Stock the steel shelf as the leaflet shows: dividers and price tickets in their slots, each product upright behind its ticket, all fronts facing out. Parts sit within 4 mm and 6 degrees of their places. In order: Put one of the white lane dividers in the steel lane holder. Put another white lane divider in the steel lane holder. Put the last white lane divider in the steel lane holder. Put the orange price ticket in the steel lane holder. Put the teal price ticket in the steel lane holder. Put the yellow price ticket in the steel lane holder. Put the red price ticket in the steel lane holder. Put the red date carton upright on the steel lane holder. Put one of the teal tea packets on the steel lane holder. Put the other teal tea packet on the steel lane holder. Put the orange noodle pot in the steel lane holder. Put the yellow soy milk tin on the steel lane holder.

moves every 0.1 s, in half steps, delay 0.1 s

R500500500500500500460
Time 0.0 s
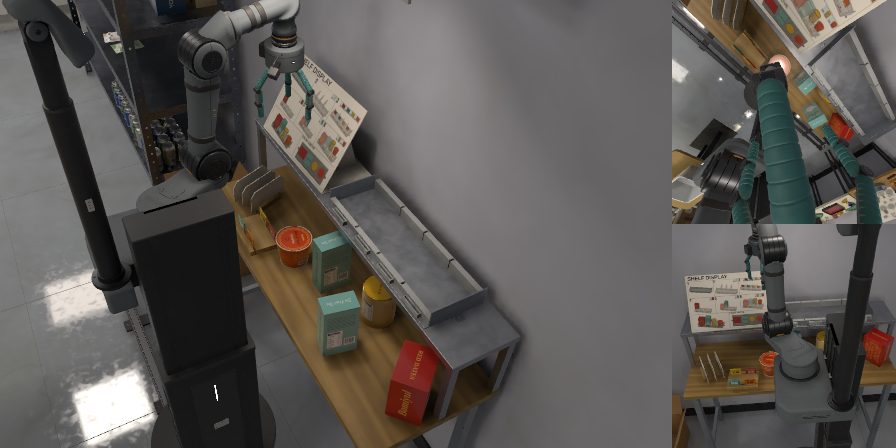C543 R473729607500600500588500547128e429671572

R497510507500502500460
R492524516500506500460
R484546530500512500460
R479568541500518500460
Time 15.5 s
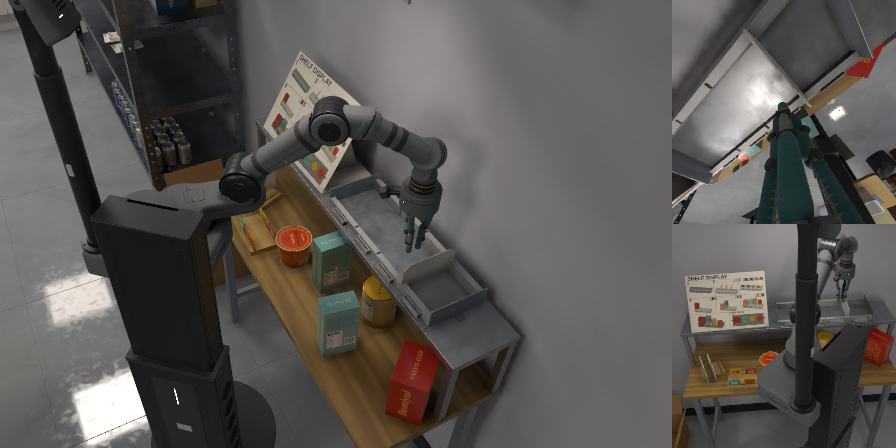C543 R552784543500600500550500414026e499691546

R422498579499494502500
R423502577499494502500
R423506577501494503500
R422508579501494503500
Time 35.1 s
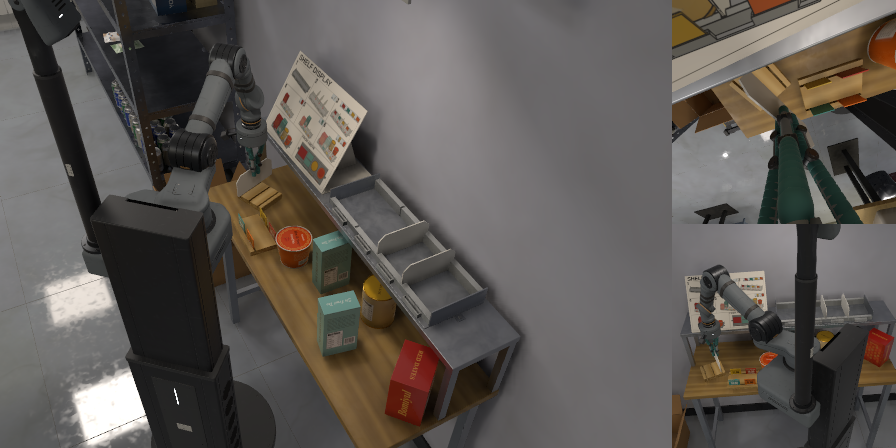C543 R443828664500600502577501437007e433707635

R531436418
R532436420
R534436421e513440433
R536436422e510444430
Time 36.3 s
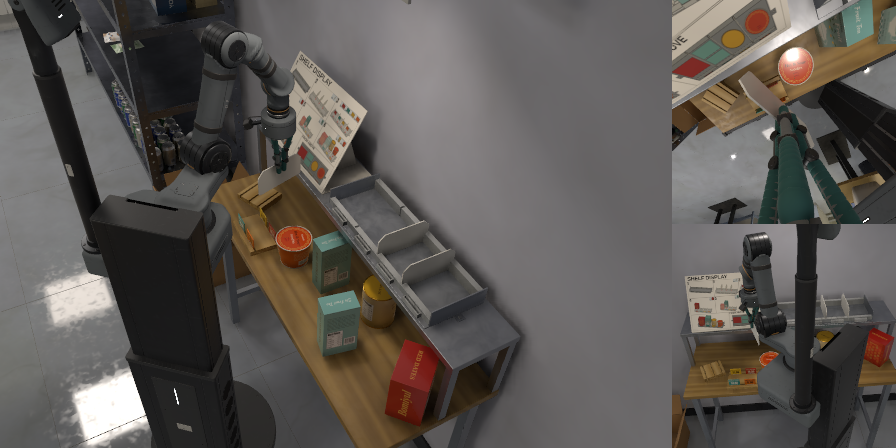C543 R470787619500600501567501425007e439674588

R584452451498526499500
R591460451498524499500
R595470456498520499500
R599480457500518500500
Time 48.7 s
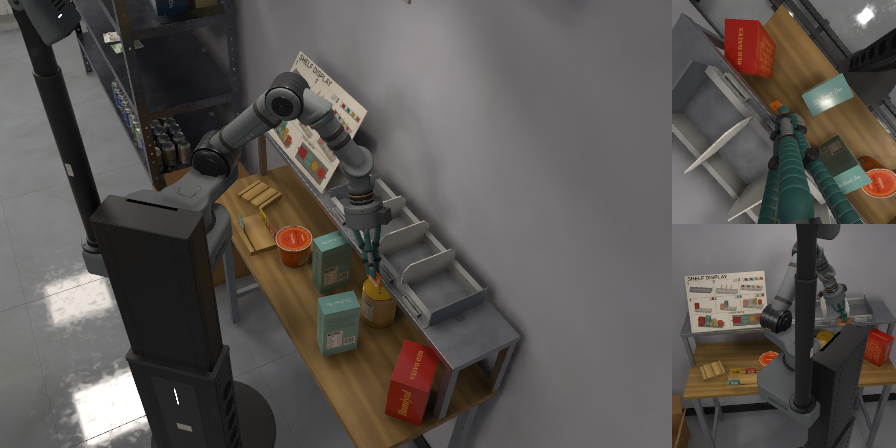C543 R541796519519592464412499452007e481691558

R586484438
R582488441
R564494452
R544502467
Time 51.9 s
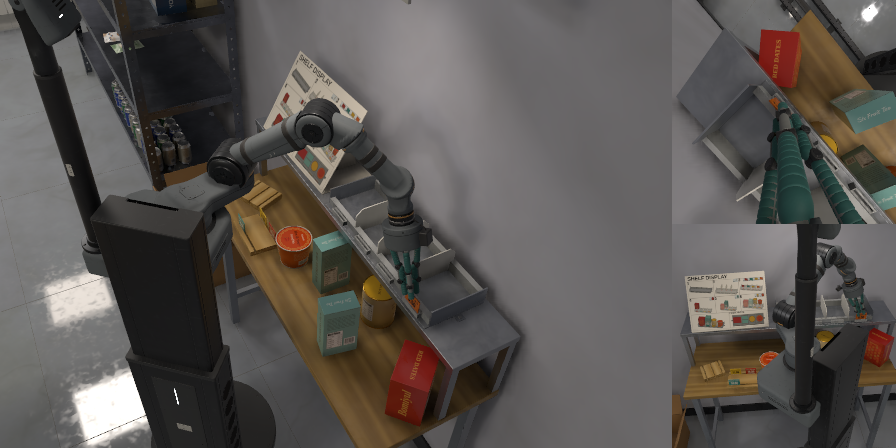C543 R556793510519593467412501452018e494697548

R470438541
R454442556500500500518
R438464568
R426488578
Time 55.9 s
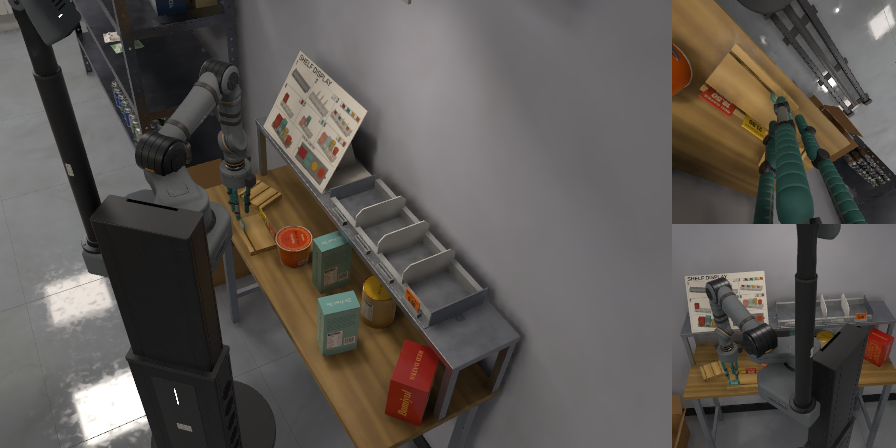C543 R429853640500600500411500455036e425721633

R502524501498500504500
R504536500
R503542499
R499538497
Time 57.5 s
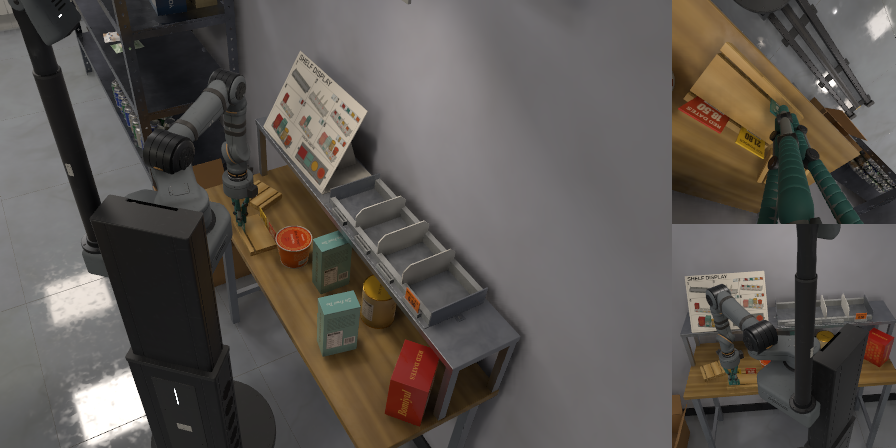C543 R430864640498600499410498456007e429732638

hold
hold
hold
hold
R500482500
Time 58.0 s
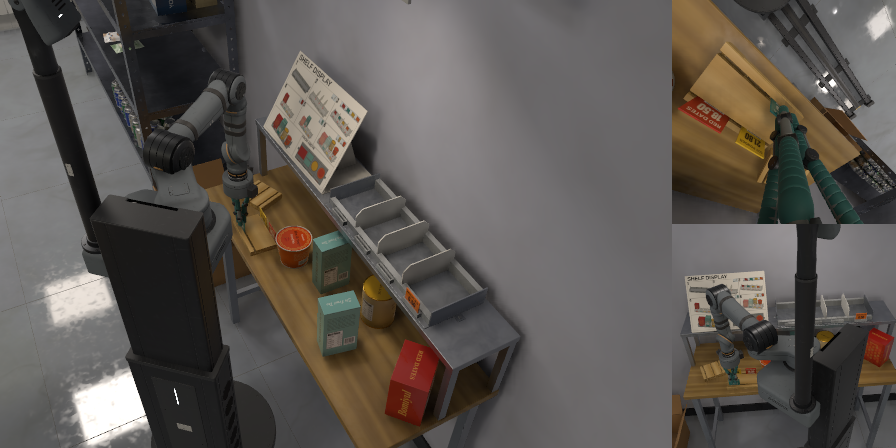C543 R430864640498600499410498456007e429732638

R503464497
R516452483
R532448469
R549446452499498502500
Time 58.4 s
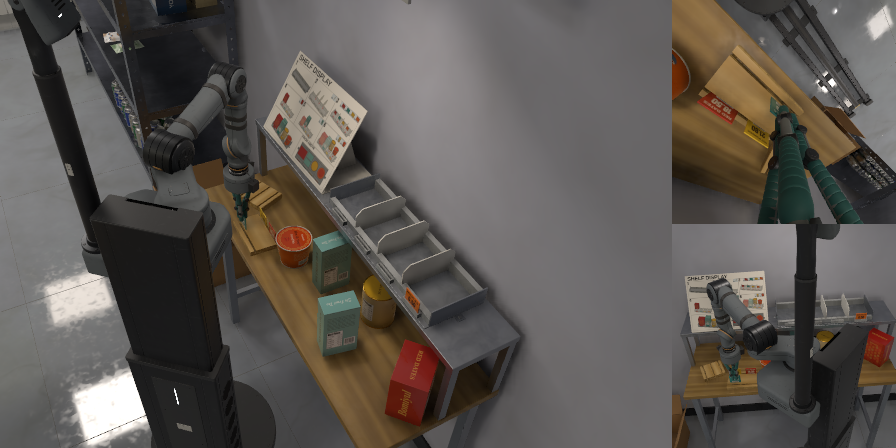C543 R434853636498600500410498456007e432722634

R560442442
R564442437
R565442435498500499500
R565442435
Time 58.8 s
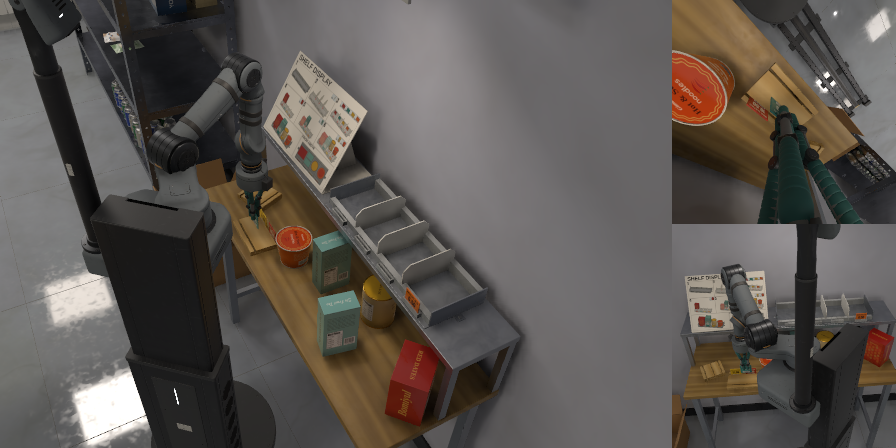C543 R447841624498600500410498455007e445709621

R565440435498498499500
R567442436
R567444436
R571446438
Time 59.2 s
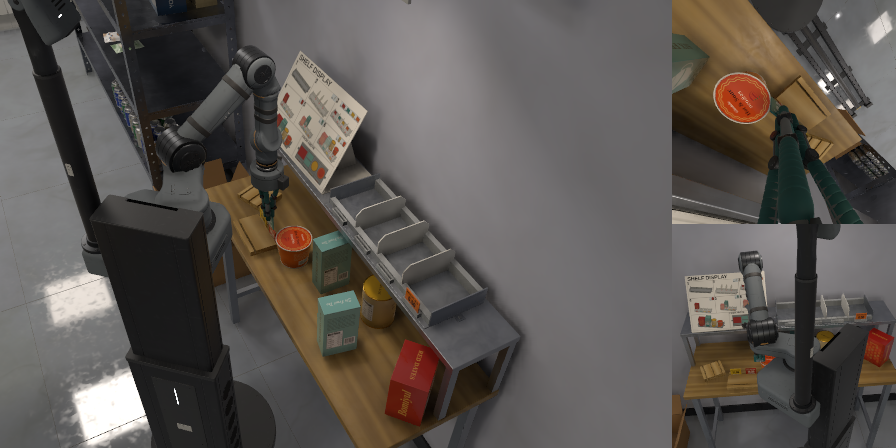C543 R462827608499600500411499455007e456696606

R571452442498498499500
R552468458
R532482473
R523488484
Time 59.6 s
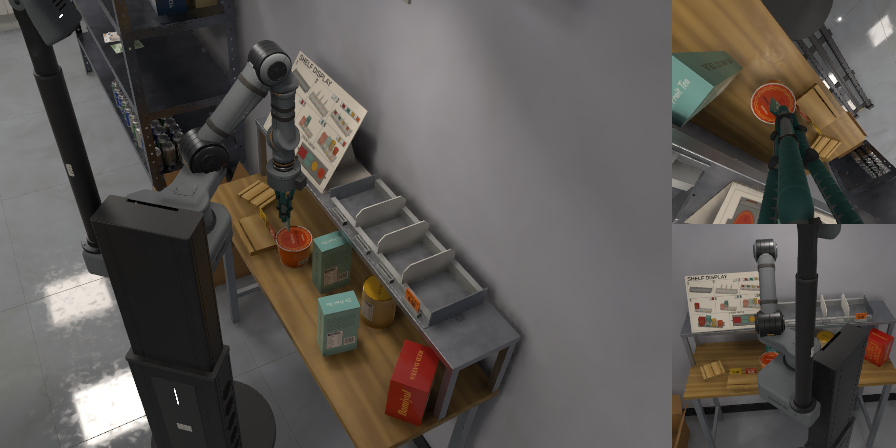C543 R472820600499600499411499454007e465689597

R519490487e514490484
R522488486e507490481
R522488486e503492479
R520488485e500492480
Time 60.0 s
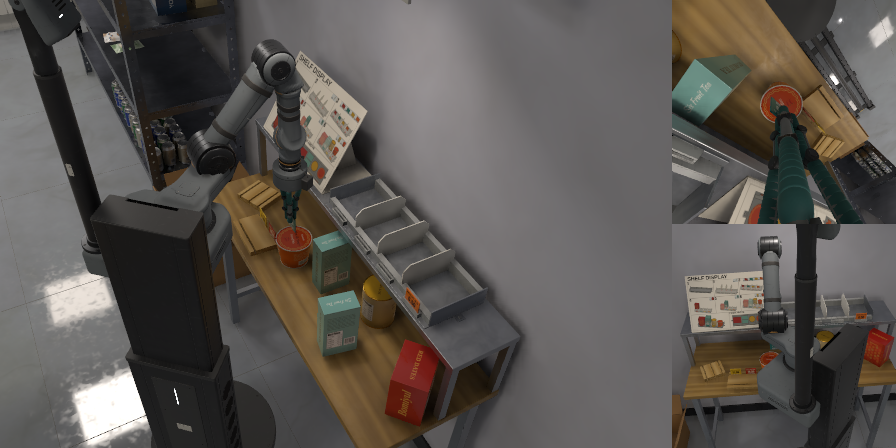C543 R476818597499600499411499454007e467687593

R530484478500498500500e497488472
R555472462e499486455
R574462448e503482446
R584458442500498500500e512484446
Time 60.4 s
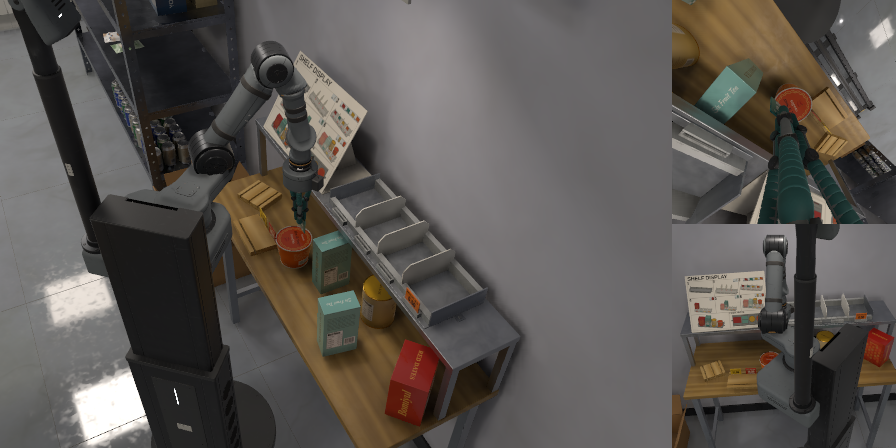C543 R487812590499600500412499453007e468684584

R585460440
R581462443
R582462445
R583462444501498498500
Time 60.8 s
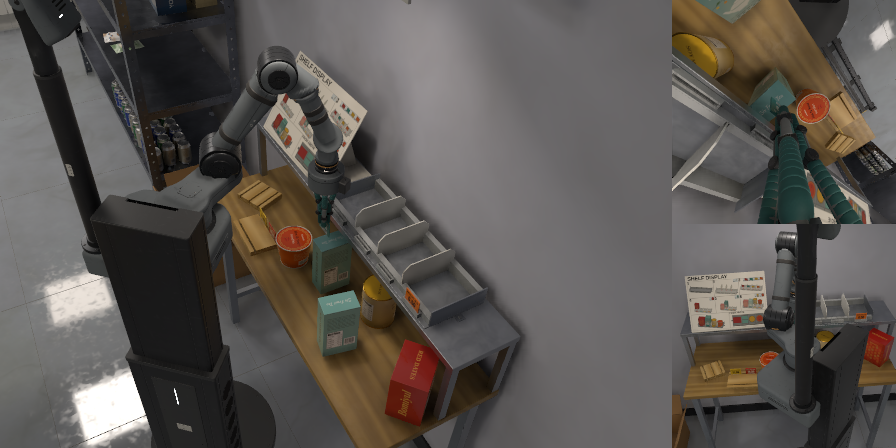C543 R505803577499600500412499453007e473682573

R586464443
R583466444
R574474450
R556486464
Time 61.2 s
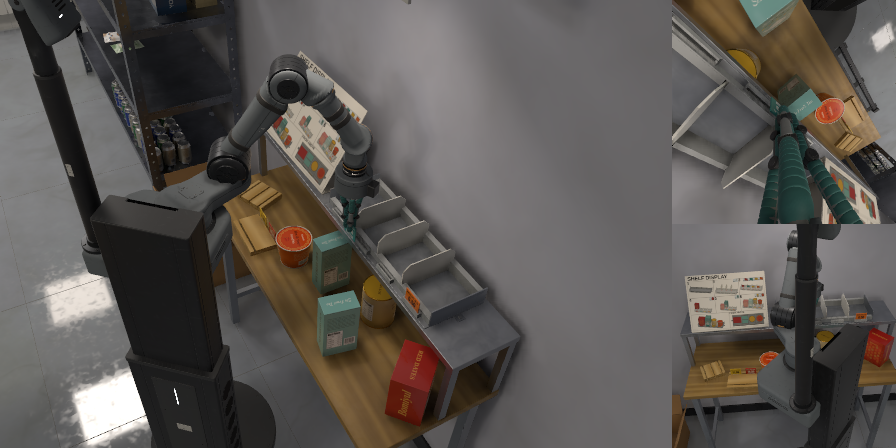C543 R524796564499600500412499452007e480683565

R537494477499500497500
R516498490
hold
hold
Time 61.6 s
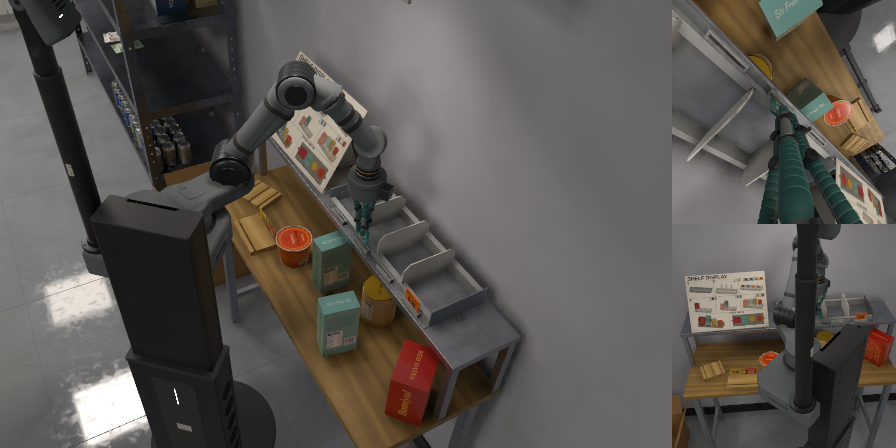C543 R528795562500600500412500452007e483684562

hold
R503510499
R503518499502502501500
R503518499
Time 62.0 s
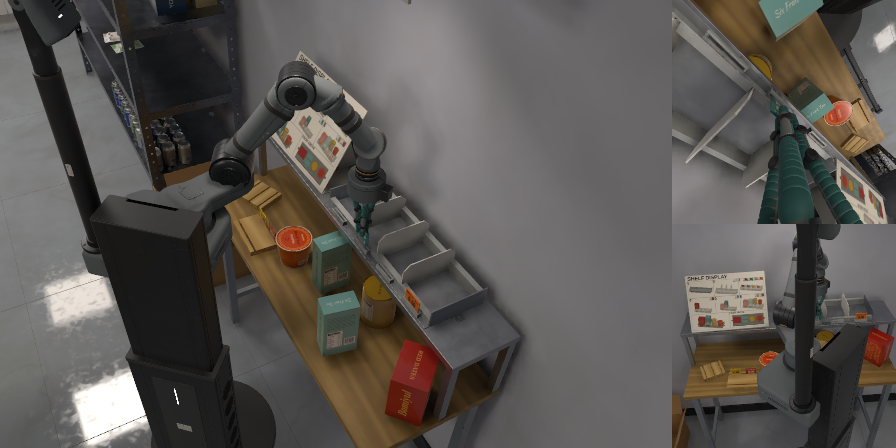C543 R528798562500600501412500453007e484685562

R500516500
R499516502
R500516500
R500518500
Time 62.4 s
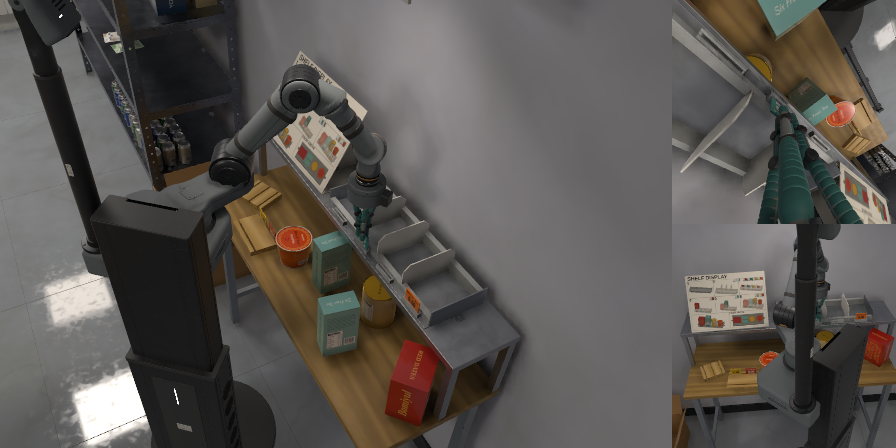C543 R528801562500600501412500452007e486686562

R500518500
R500510500
hold
hold
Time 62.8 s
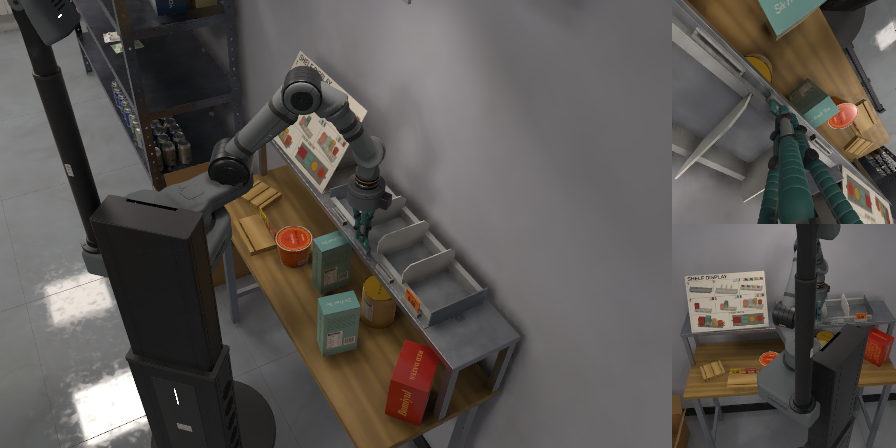C543 R528803562500600500412501453007e487687563

R500506500502500501511
hold
hold
hold
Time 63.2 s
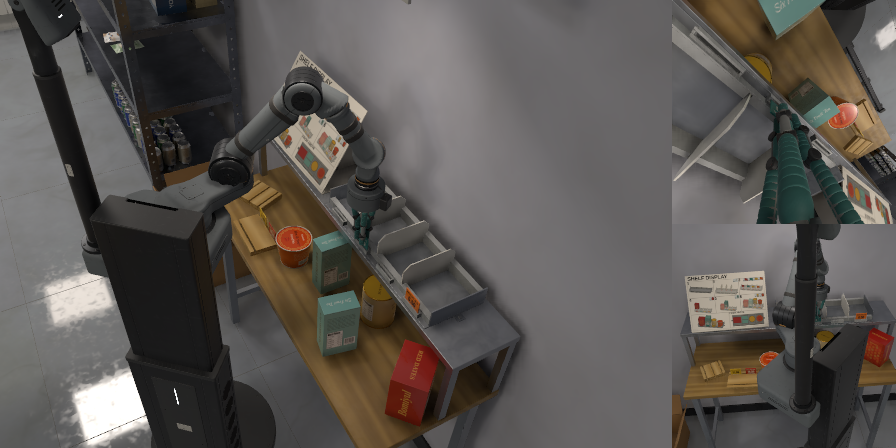C543 R528803562500600501412501453018e487687562

hold
hold
R500478500
R500458500
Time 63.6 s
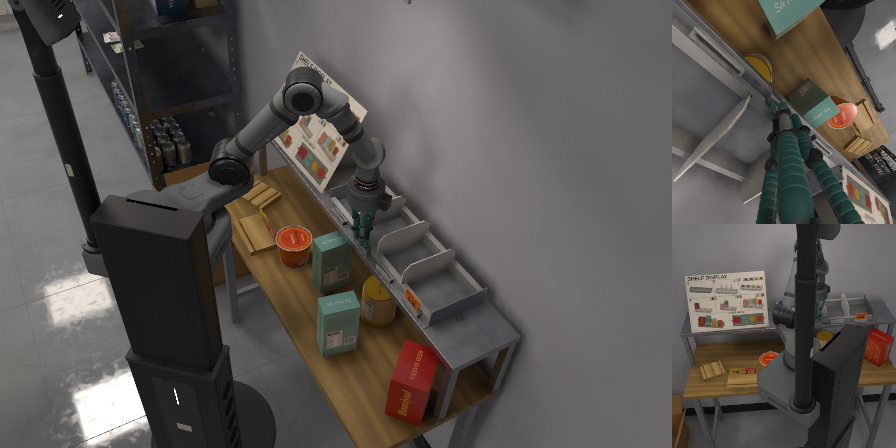C543 R528800562500600501412501453018e486687562

R489452504
R473454510
R446464526
R422478539499500502518
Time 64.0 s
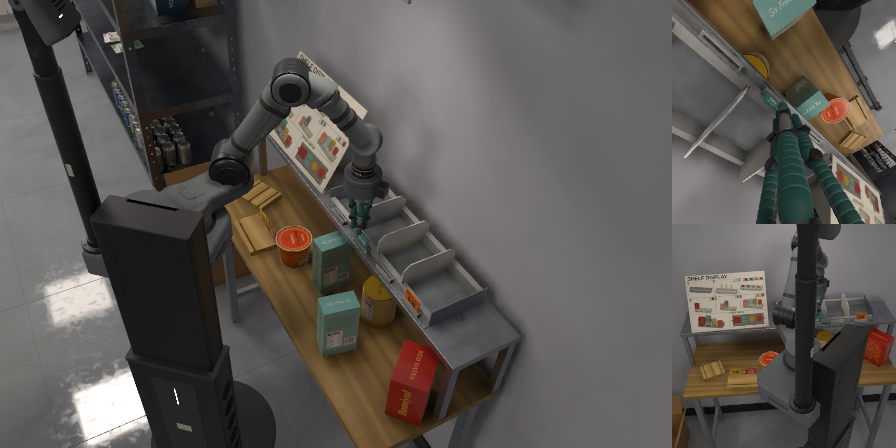C543 R520791565500600501412501453018e476680564

R407492549
R406502556
R412514561
R419526566499502502500
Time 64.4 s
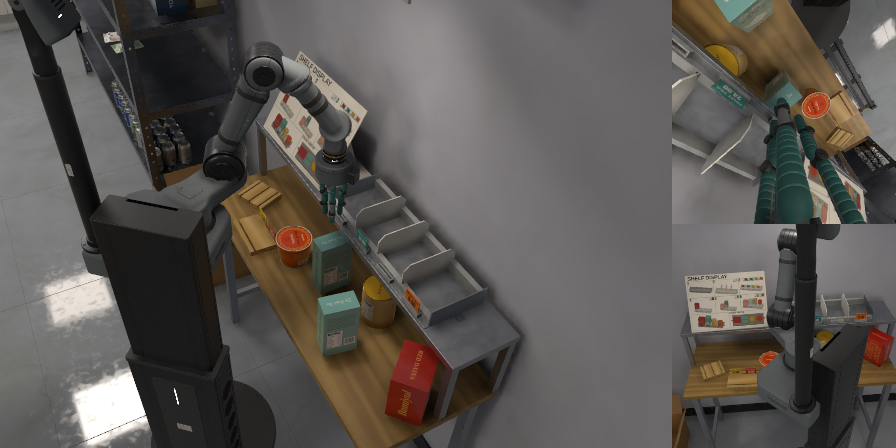C543 R500793578500600501412501453036e461676572

R427538572
R436548576
R446558579
R453562578500502500500
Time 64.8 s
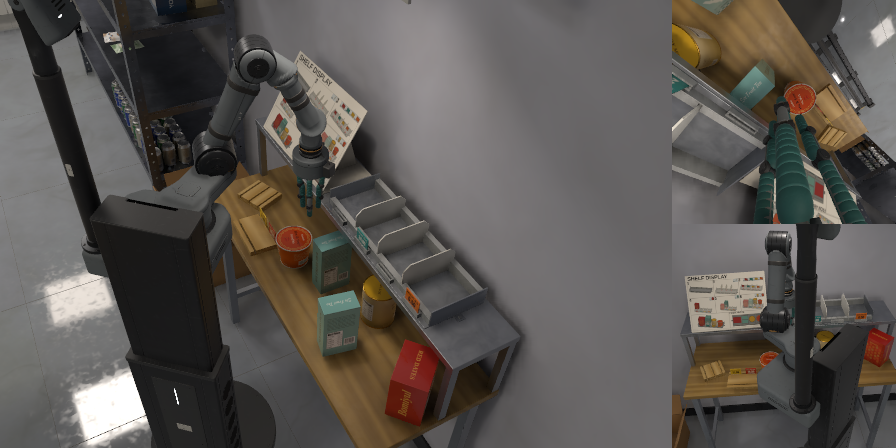C543 R488803593500600500411500454036e459679583

R456564577
R455564578
R453564578
R454564576
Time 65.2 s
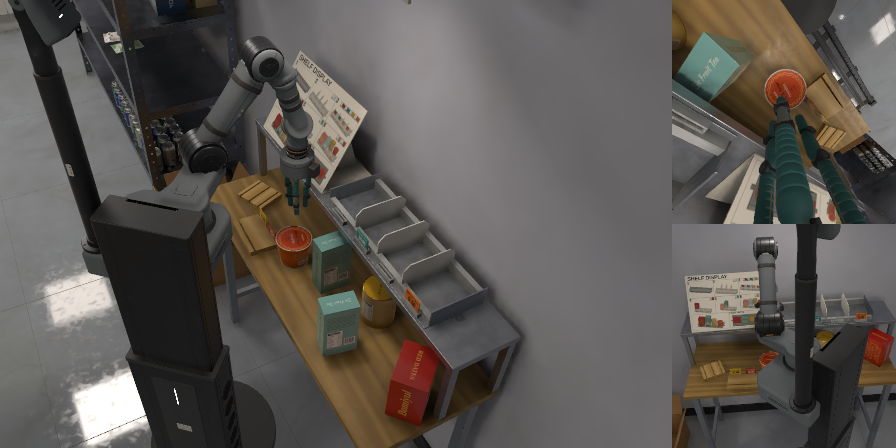C543 R478817610500600500411500454036e460688599

R452564575501502498500
R450562576
R446560574
R444560573502500501500
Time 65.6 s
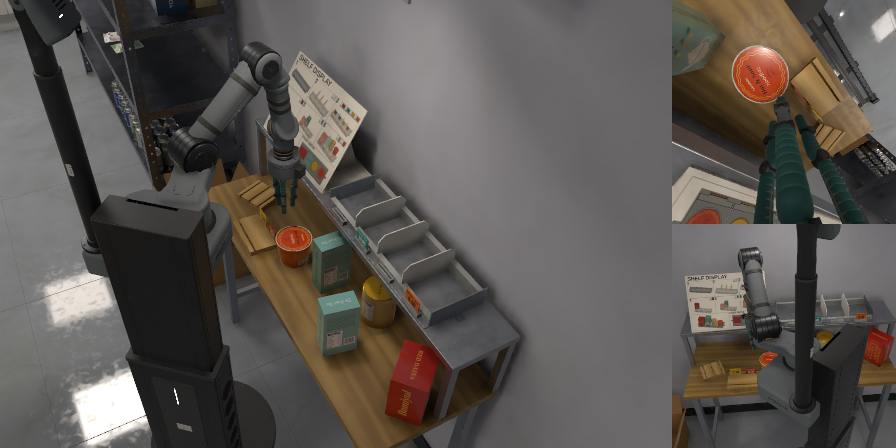C543 R465833628500600499411500455036e455701616

R444560573
R445560572
R443560571503500499500
R446558565
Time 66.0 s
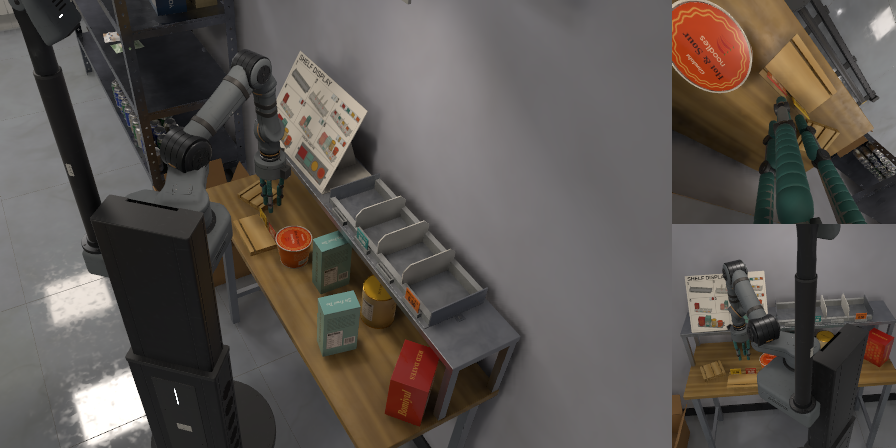C543 R453846643500600499410499456036e446714630

R460548550
R474536532
R489518515
R497504505
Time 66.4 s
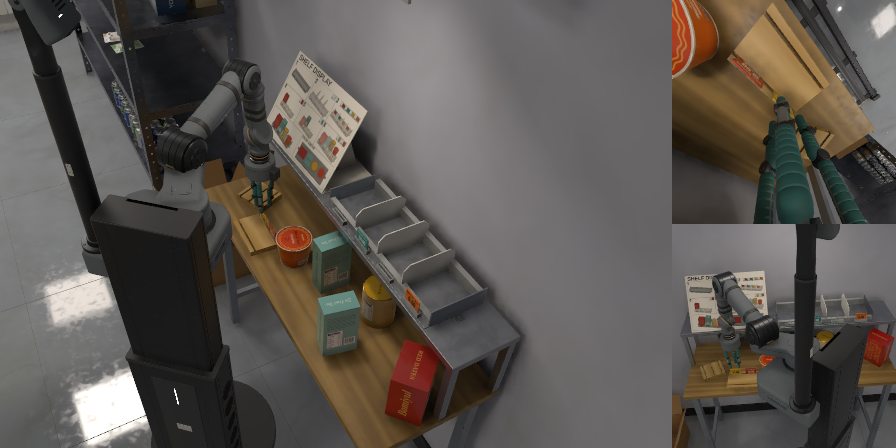C543 R448853649500600500410500456036e440722636

hold
R500500500
R500502500500502500500
R500512500
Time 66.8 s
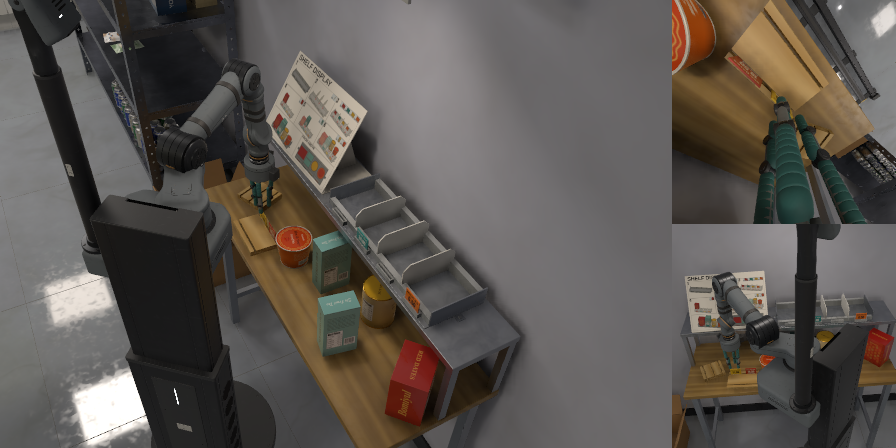C543 R448853649500600500410500456036e440722636

R499524497501500498500
R497536497
R498542499503500499500
R500540500
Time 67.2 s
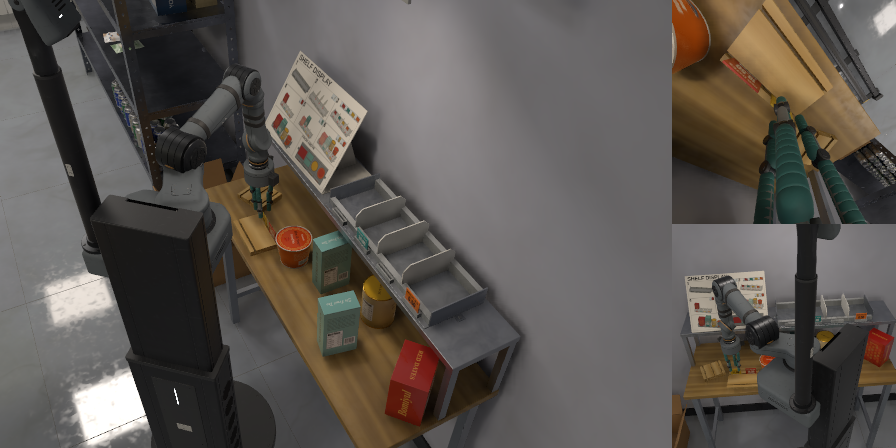C543 R447860649501600501410501456036e441729637

R500534500
R500518500
hold
hold
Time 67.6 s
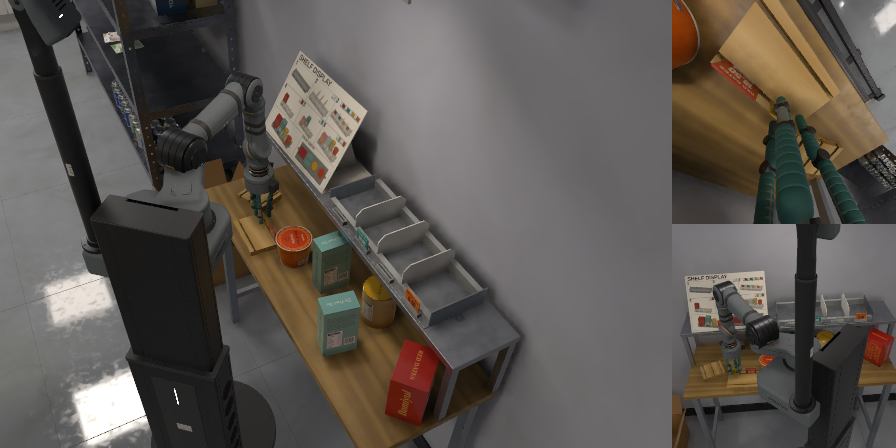C543 R447865649501600501410501456036e441733638

R500500500500500500464
hold
hold
hold
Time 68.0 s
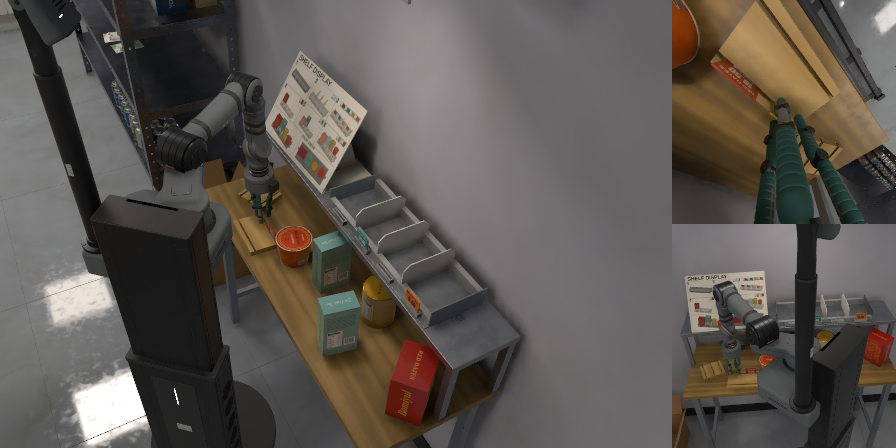C543 R447865649501600501410501456025e441733638

hold
hold
hold
hold
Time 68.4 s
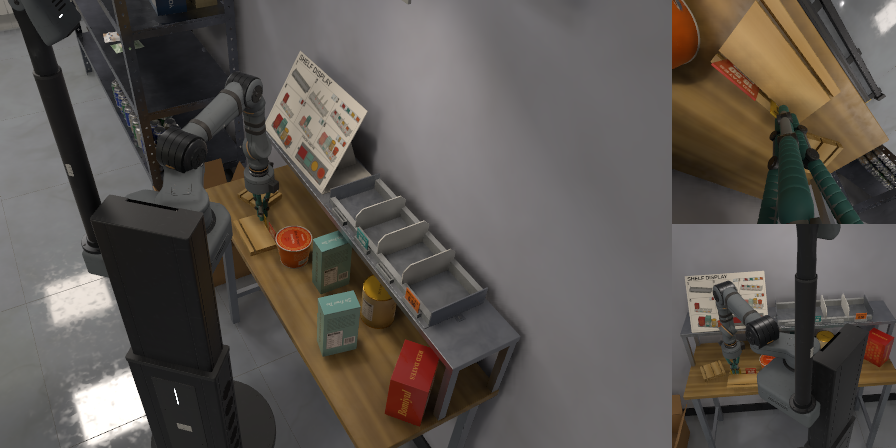C543 R447865649501600501410501456007e441733638

hold
hold
hold
hold
R498480499
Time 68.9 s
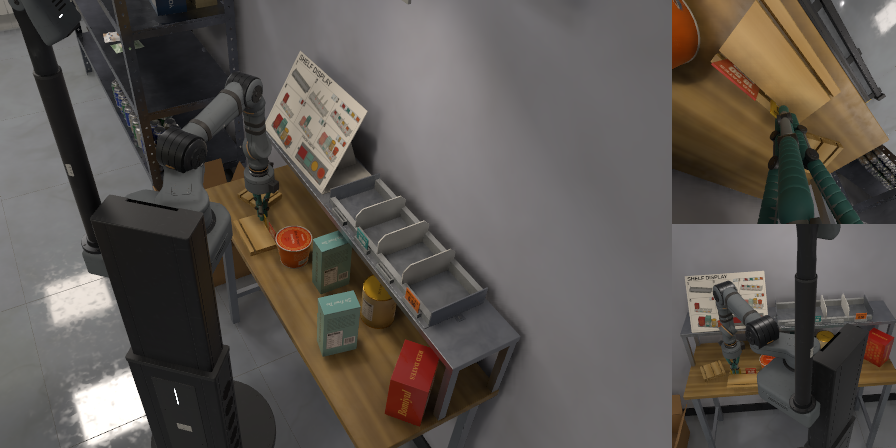C543 R447865649501600501410501456007e441733638

R501460498
R503438493
R509424484
R524418467
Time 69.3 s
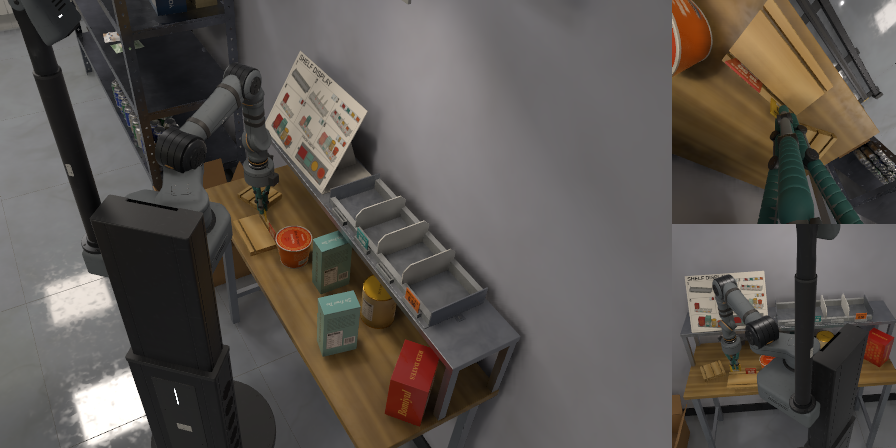C543 R448852648501600502410502456007e441721635

R537422449
R548430434
R553440423
R556452418497498501500
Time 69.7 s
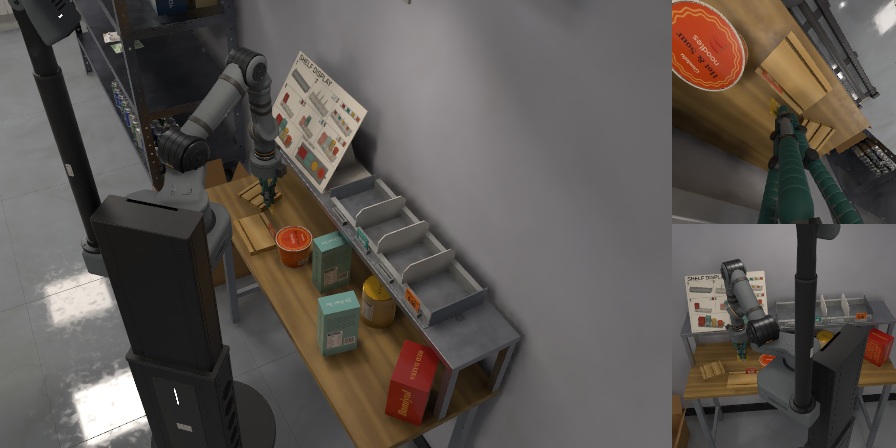C543 R458836634501600502410502456007e449705623

R557458414
R556462411
R556462411
R554460411e521466415
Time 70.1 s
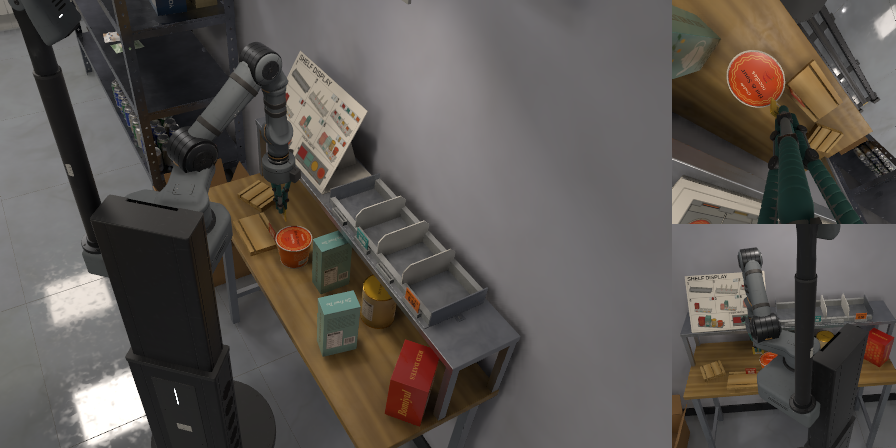C543 R470827615501600501411502455007e460696608

R550458411499498502500
R546454409
R550454411e508468425
R555454413
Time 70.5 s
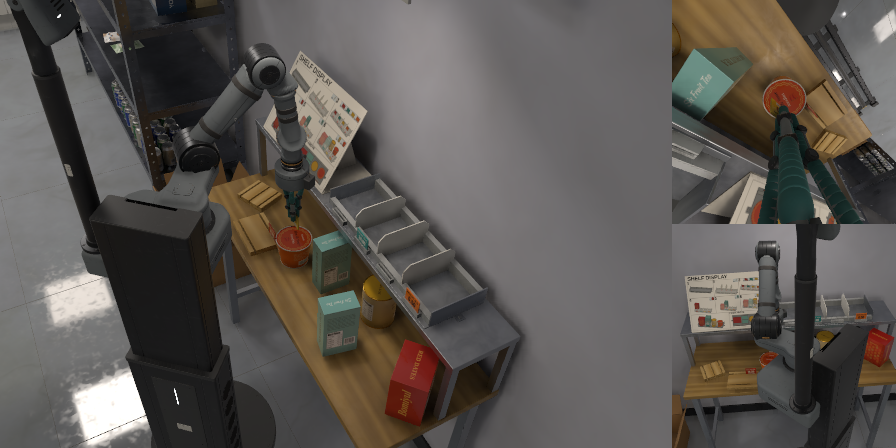C543 R480817596501600502411502454007e462688589

R556454416497498501500
R560458418
R565462420
R571464423
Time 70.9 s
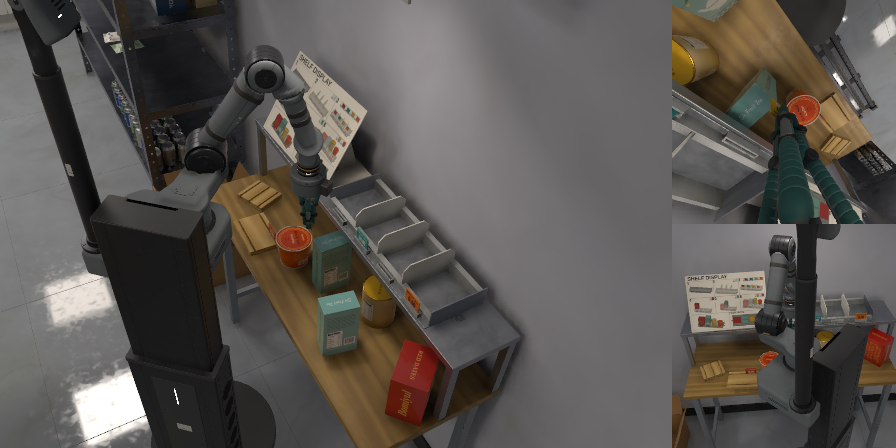C543 R493808578500600501411501454007e465682576

R576468425
R577472428497498501500
R579474429
R581478429
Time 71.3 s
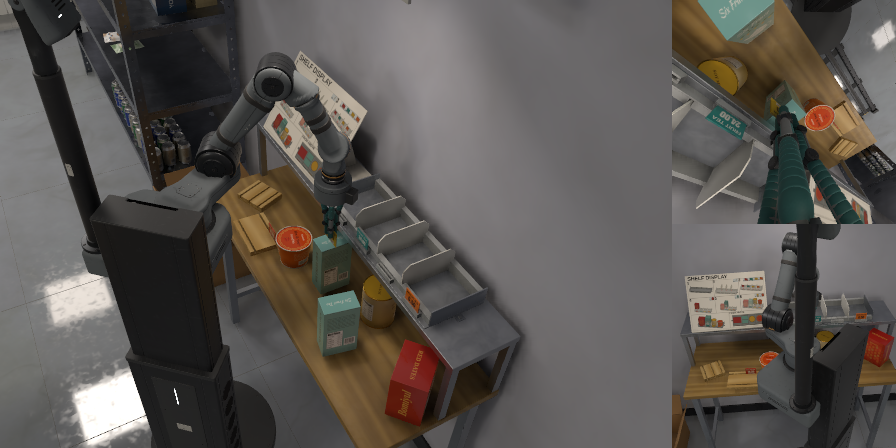C543 R510801562499600500412499453007e473682566

R583480430501498498500
R583480430
R583482430
R584486433
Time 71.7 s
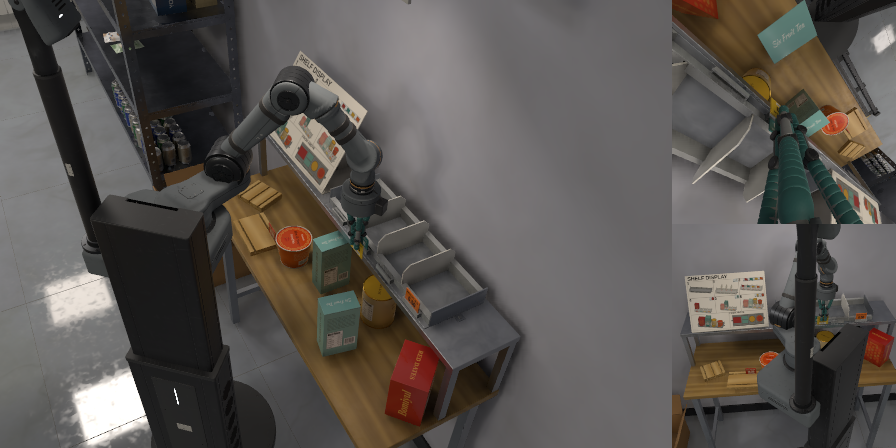C543 R528796546499600500412499452007e484686555

R579490438
R562498451
R542504466
R521502483
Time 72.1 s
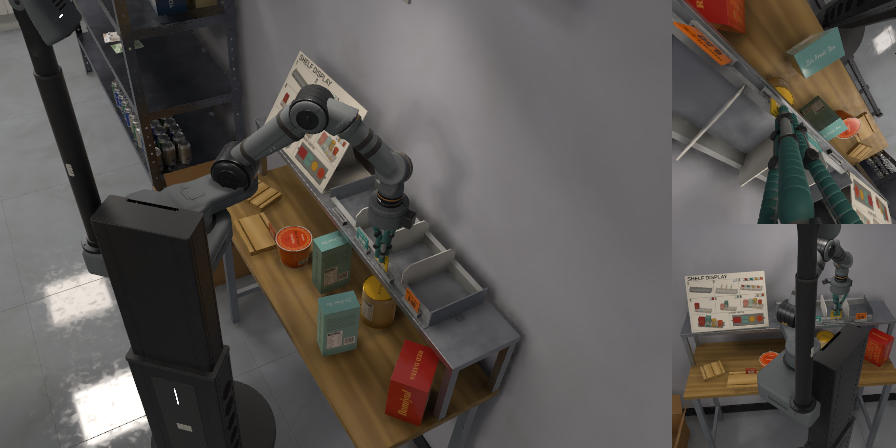C543 R542796534499600500412500452007e494691547

R505500498
hold
hold
R500508500
